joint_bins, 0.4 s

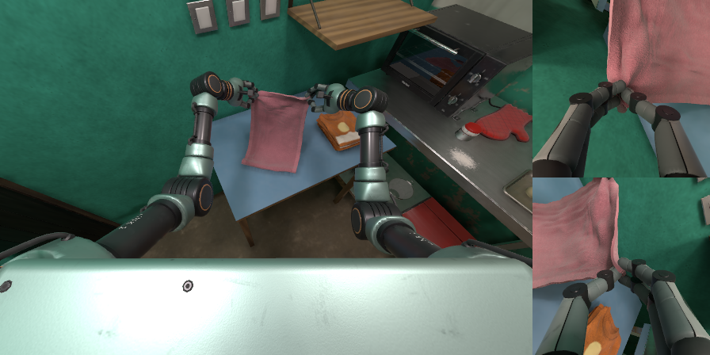R joints 29 7 91 40 -67 -5, 713 -164 278, 73 50 -47, 60 -13 79, 0, tips 0 -7 146, 12 3 146, -12 2 147. L joints 41 -8 70 26 -66 -21, 758 49 254, 64 -52 -57, -60 13 -79, 0, tips 0 8 146, 12 -2 147, -12 -8 147. Torso joints 771. Base. Head 0 60. Camera 122 -1 715, 50 0 -87, 0 -100 0

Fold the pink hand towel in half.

124 128 169 120 102 149 0 128 128 128 128 128 128 128 128 128 118 128 177 127 94 141 0 128 128 128 128 128 128 128 128 128 128 128 128 128 128 128
